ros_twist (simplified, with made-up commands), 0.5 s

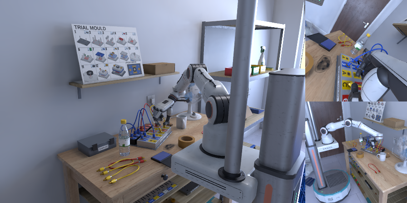R 624 -278 89, 6 19 -98, 11 97 20, 13, tips 25 42 155, 25 91 157, 8 62 105, -14 57 94, -31 56 84. Base. Camera -325 842 641, 65 -71 -25, -74 -68 0

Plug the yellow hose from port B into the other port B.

twist: {linear: {x: 0.027, y: 0.006, z: -0.063}, angular: {x: 0.00, y: 0.01, z: 0.00}}
gripper: {position: 0.013}
thumb: {thumb_x: 0.000, thumb_y: 0.000, thumb_z: 0.000}
index: {index_x: 0.000, index_y: 0.000, index_z: 0.000}
middle: {middle_x: 0.000, middle_y: 0.000, middle_z: 0.000}
ring: {ring_x: 0.000, ring_y: 0.000, ring_z: 0.000}
little: {little_x: 0.000, little_y: 0.000, little_z: 0.000}
cmd_vel: {linear: {x: 0.000, y: 0.000}, angular: {z: 0.000}}
